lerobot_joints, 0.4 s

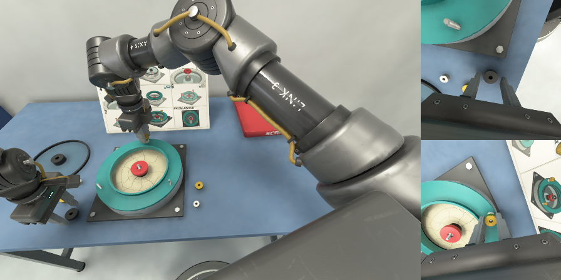R joints 110 -13 -127 62 -61 36 111, 595 17 81, 0 0 -100, 84 -55 0, 23. L joints 110 37 -122 124 -65 3 61, 440 263 29, 0 0 -100, -93 37 0, 42. Torso joints 653. Base. Camera 122 -30 527, 62 -26 -74, -39 -92 0
{"right_j1.pos": 110.0, "right_j2.pos": -12.8, "right_j3.pos": -126.8, "right_j4.pos": 61.9, "right_j5.pos": -61.0, "right_j6.pos": 36.0, "right_j7.pos": 110.8, "right_grip.pos": 21, "left_j1.pos": 109.8, "left_j2.pos": 37.2, "left_j3.pos": -121.7, "left_j4.pos": 123.5, "left_j5.pos": -65.3, "left_j6.pos": 2.9, "left_j7.pos": 61.0, "left_grip.pos": 38, "t1.pos": 652.6, "forward.pos": 0.0, "left.pos": 0.0, "turn_left.pos": 0.0}

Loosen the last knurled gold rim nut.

{"right_j1.pos": 110.8, "right_j2.pos": -12.9, "right_j3.pos": -128.0, "right_j4.pos": 62.7, "right_j5.pos": -59.3, "right_j6.pos": 36.9, "right_j7.pos": 58.1, "right_grip.pos": 0, "left_j1.pos": 116.2, "left_j2.pos": 38.4, "left_j3.pos": -121.8, "left_j4.pos": 125.8, "left_j5.pos": -66.3, "left_j6.pos": 8.2, "left_j7.pos": 30.3, "left_grip.pos": 26, "t1.pos": 651.3, "forward.pos": 0.0, "left.pos": 0.0, "turn_left.pos": 0.0}
